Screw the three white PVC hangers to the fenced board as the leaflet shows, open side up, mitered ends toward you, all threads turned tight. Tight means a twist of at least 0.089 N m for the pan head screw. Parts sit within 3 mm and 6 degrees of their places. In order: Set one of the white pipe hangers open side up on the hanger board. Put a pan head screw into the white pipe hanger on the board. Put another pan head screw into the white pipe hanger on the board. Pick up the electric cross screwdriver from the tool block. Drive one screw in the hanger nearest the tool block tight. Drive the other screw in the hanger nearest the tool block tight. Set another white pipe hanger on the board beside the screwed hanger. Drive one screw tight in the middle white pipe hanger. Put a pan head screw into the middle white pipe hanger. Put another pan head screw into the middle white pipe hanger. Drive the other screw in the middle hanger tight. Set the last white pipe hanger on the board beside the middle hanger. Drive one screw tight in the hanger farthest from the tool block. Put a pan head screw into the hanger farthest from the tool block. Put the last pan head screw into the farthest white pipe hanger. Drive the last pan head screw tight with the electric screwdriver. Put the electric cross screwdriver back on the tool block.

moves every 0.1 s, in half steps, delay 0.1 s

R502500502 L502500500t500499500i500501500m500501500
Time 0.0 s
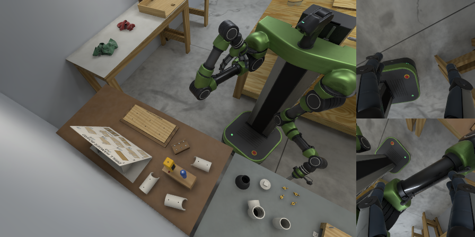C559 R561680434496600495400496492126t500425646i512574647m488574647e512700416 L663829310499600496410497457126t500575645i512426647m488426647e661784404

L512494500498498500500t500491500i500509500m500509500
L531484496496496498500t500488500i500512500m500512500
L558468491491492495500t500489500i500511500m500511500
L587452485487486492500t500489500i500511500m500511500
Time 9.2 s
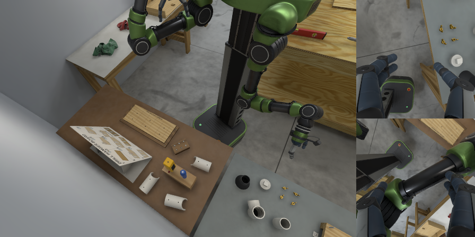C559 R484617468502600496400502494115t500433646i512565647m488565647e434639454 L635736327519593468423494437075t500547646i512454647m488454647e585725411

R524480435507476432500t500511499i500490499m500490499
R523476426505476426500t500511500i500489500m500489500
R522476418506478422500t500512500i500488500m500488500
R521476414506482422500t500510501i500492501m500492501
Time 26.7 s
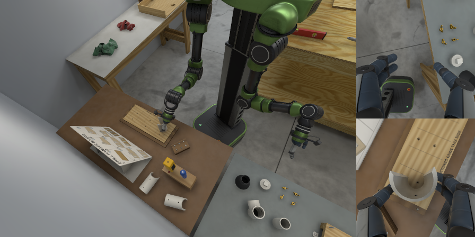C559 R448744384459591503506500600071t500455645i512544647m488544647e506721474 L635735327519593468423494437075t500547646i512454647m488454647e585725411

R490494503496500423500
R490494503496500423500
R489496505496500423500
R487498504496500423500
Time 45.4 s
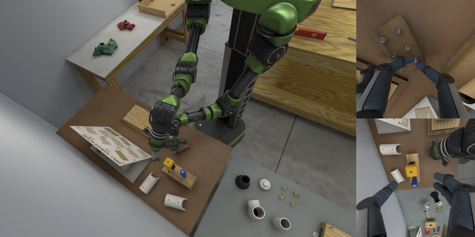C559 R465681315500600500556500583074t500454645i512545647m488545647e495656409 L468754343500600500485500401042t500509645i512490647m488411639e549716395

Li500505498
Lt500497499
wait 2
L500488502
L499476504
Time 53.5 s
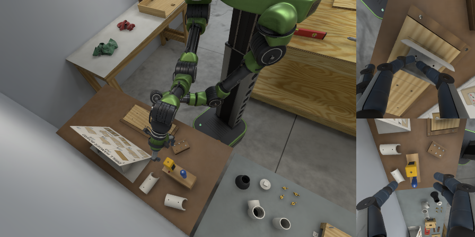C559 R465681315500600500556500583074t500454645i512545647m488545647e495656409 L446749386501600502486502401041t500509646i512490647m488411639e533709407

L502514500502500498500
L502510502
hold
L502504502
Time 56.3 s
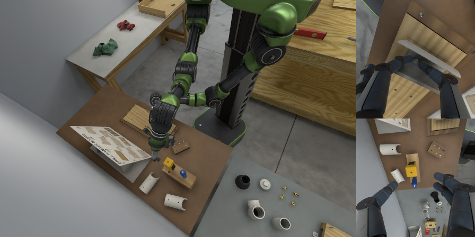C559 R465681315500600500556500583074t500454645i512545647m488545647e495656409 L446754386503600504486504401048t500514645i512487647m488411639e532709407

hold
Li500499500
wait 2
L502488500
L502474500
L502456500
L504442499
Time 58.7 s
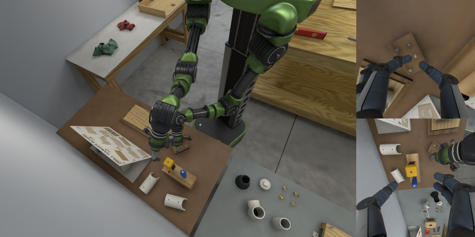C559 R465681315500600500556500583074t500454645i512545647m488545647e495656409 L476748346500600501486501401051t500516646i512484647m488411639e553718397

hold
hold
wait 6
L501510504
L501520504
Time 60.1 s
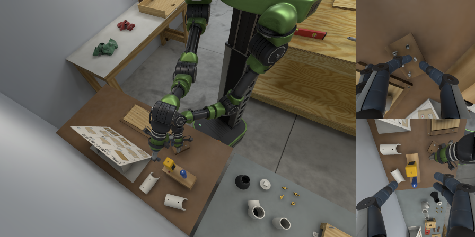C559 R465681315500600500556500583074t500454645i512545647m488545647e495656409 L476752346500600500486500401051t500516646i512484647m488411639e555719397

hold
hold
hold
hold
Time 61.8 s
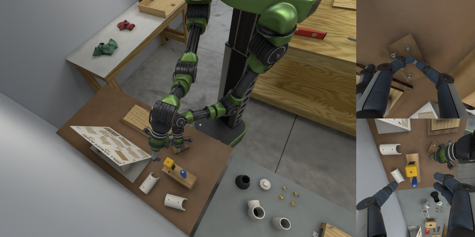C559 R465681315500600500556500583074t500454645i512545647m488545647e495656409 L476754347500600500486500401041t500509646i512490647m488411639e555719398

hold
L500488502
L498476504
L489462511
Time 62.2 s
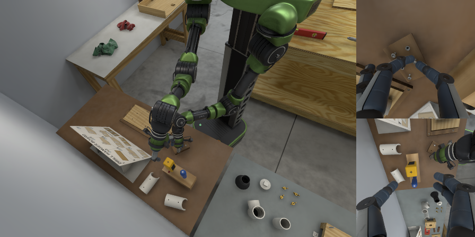C559 R465681315500600500556500583074t500454645i512545647m488545647e495656409 L476754347500600500486500401041t500508645i512490647m488411639e555719398

L475452521
L447450540
L418448560
L398452576
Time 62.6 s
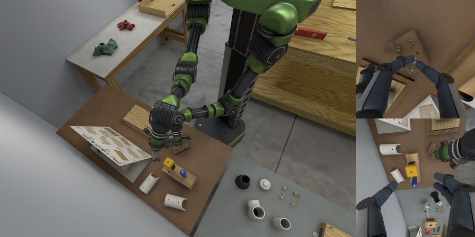C559 R465681315500600500556500583074t500454645i512545647m488545647e495656409 L473748349500600500486500401041t500508645i512490647m488411639e552718397

L387452584
L382452588
L382454588
L387468584
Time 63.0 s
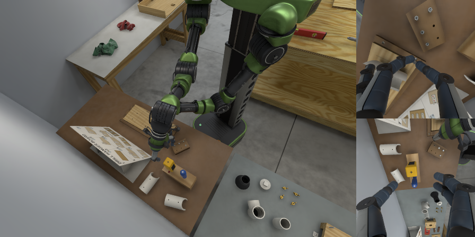C559 R465681315500600500556500583074t500454645i512545647m488545647e495656409 L459742359500600500486500401041t500508645i512490647m488411639e539712399

L397488578
L426518557
L457542535
L484552516
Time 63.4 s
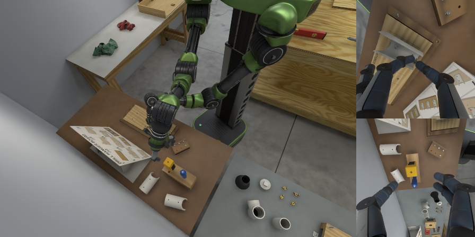C559 R465681315500600500556500583074t500454645i512545647m488545647e495656409 L442738371501600500486500401041t500508645i512490647m488411639e526704402

L497548506
L502536502
L502526502
L502514502500500502500
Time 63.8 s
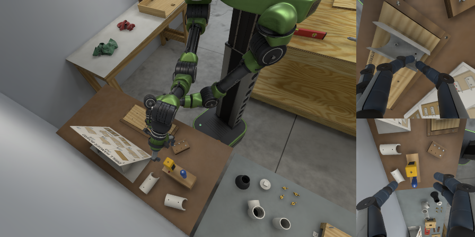C559 R465681315500600500556500583074t500454645i512545647m488545647e495656409 L438745374501600500486500401041t500508645i512490647m488411639e526703403

hold
hold
hold
hold
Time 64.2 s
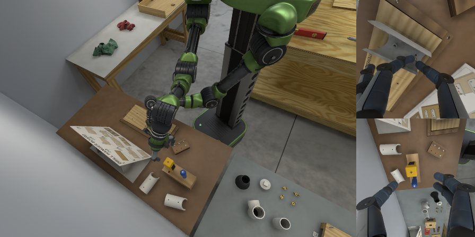C559 R465681315500600500556500583074t500454645i512545647m488545647e495656409 L438748374500600500486500401041t500508645i512490647m488411639e526704403

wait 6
L500506500506500497500
L500512498513500496500
L501516496517500496500
L500518498515500496500
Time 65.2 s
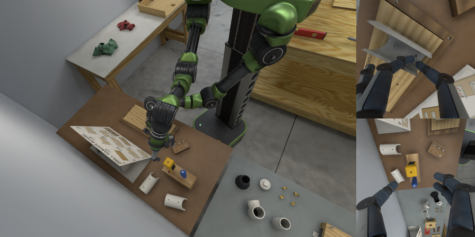C559 R465681315500600500556500583074t500454645i512545647m488545647e495656409 L438749374501600504486504401041t500508645i512490647m488411639e526703402

L502518500
L502516502
L502512502
L502508502
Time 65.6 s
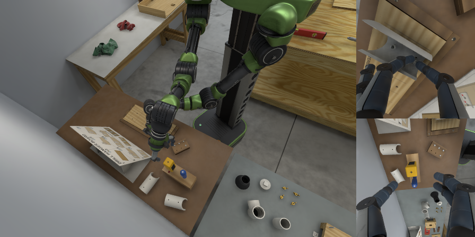C559 R465681315500600500556500583074t500454645i512545647m488545647e495656409 L438752374503600509486509401041t500508645i512490647m488411639e525702401

hold
hold
hold
hold
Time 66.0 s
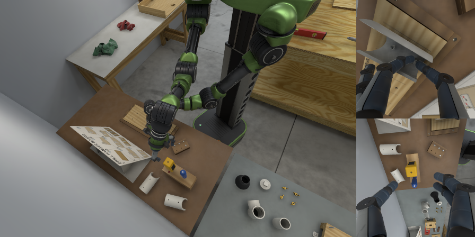C559 R465681315500600500556500583074t500454645i512545647m488545647e495656409 L438752374503600509486509401041t500508645i512490647m488411639e525702400

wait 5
L502500502
L502504502
L502506502
L502508502
hold
hold
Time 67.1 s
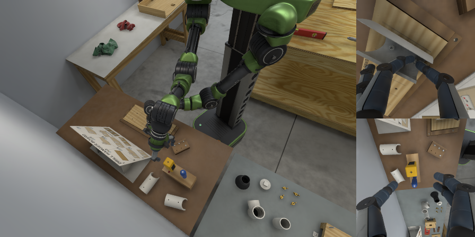C559 R465681315500600500556500583074t500454645i512545647m488545647e495656409 L439753374503600509486509401041t500508645i512490647m488411639e525702401

hold
hold
Lt500504500i500497500
Lt500503499
Lt500503499
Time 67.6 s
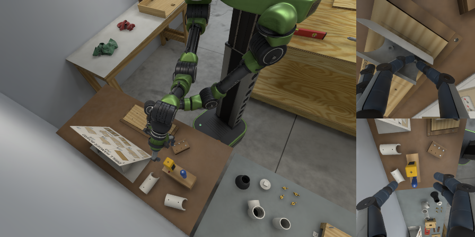C559 R465681315500600500556500583074t500454645i512545647m488545647e495656409 L439754374503600509486509401043t500510645i512489647m488411639e525702401

Lt500504500i500497500
Lt500505501i500497500
Li500497500
Lt500502501
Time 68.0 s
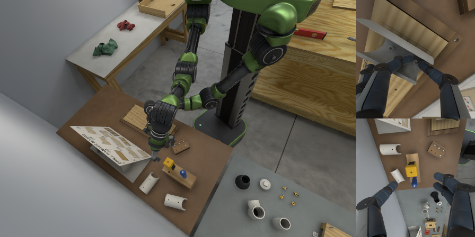C559 R465681315500600500556500583074t500454645i512545647m488545647e495656409 L439754374503600509486509401049t500514645i512486647m488411639e525702401

Lt500502501
L500500500t500503502
hold
hold
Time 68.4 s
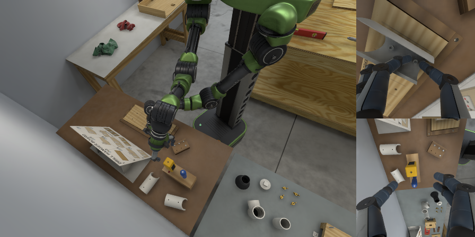C559 R465681315500600500556500583074t500454645i512545647m488545647e495656409 L438754374503600509486509401051t500516646i512484647m488411639e525702401

Lt500503501
Lt500503500
hold
L502498502
L502488502t500503500
L502476502
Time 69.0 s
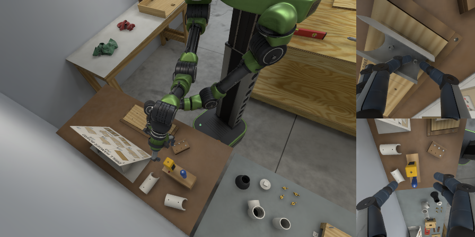C559 R465681315500600500556500583074t500454645i512545647m488545647e495656409 L438754374503600509486509401052t500517645i512484647m488411639e525702400

L502456502t500501500
L506438499t500498500
L530428486496500503500t500497500
L561428467491502507500
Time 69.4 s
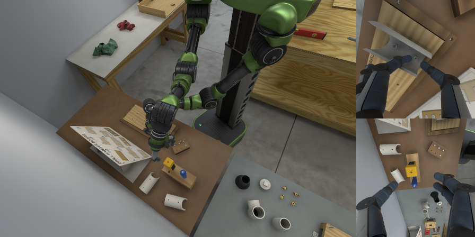C559 R465681315500600500556500583074t500454645i512545647m488545647e495656409 L439748373503600509486509401053t500518646i512484647m488411639e524702400

L595446450485502510500
L619464436482502514500
L632478428478502513500
L639484425478502515500
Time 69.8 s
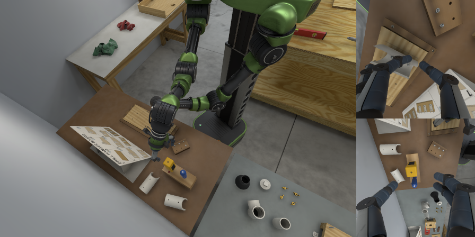C559 R465681315500600500556500583074t500454645i512545647m488545647e495656409 L452739365497600502485501401051t500516646i512484647m488411639e534709400

L639488425478504515500
L639488425476504515500
L638488427476504515500
L638488427476502515500
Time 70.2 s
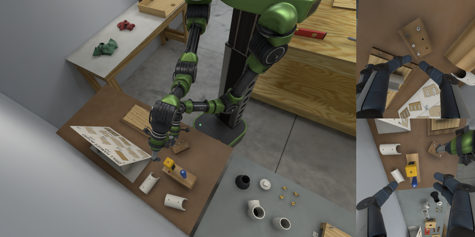C559 R465681315500600500556500583074t500454645i512545647m488545647e495656409 L470738354489599492484490402051t500516646i512484647m488411639e554719401

L638488427476502515500
L638488427476502515500
L636488427476502515500
L632490428478502513500
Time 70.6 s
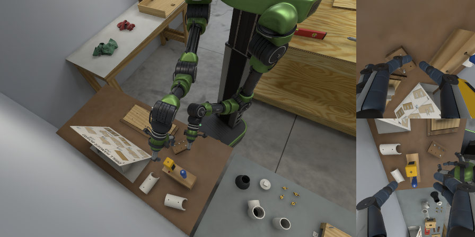C559 R465681315500600500556500583074t500454645i512545647m488545647e495655409 L493736340479596479483476404051t500516646i512484647m488411639e574724405

L615490438480502512500
L593492451483502510500
L560494471
hold
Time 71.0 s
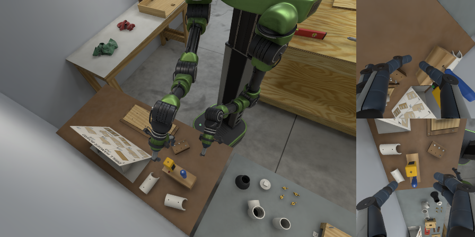C559 R465681315500600500556500583074t500454645i512545647m488545647e495655409 L510735330473592471484466407051t500516646i512484647m488411639e588725412

hold
hold
hold
hold
B504501497
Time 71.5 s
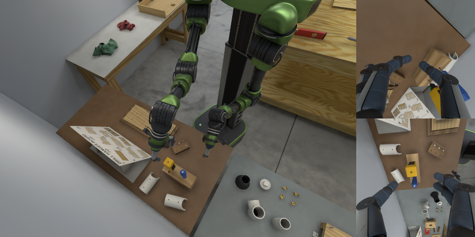C559 R465681315500600500556500583074t500454645i512545647m488545647e495655409 L512735329472591469484464408051t500516646i512484647m488411639e590725415

B513503488
B524505477
B529506472
B525505476
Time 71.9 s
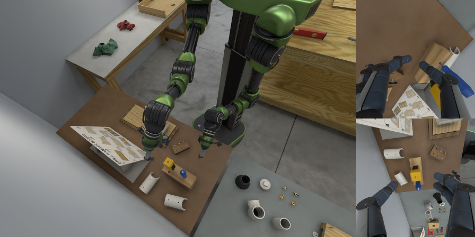C559 R456681316500600500560501580074t500454645i512545647m488545647e490655407 L503734327470591470481463409051t500516646i512484647m488411639e585725410

B513502488
hold
L514488514
hold
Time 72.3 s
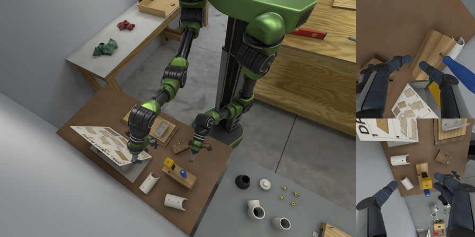C559 R446682314501600500562500578074t500454645i512545647m488545647e483656406 L494735324470591471478464410051t500516646i512484647m488411639e579725405

hold
hold
hold
hold
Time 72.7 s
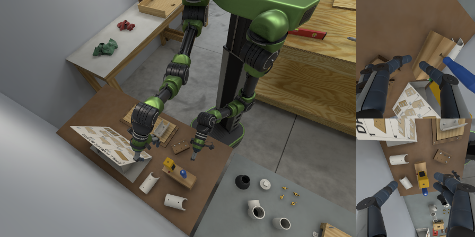C559 R447682315500600500562500578074t500454645i512545647m488545647e483655406 L495735324470591471478464410051t500516646i512484647m488411639e579725405

hold
hold
hold
hold
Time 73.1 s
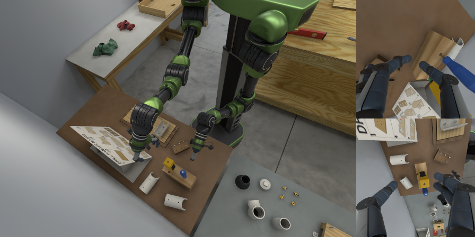C559 R447681315500600500562500578074t500454645i512545647m488545647e483656406 L495734325470591471478464410051t500516646i512484647m488411639e579725405

hold
hold
R516512500500498500500t500505500i500496500m500496500
R536528499500496500500t500506500i500495500m500495500
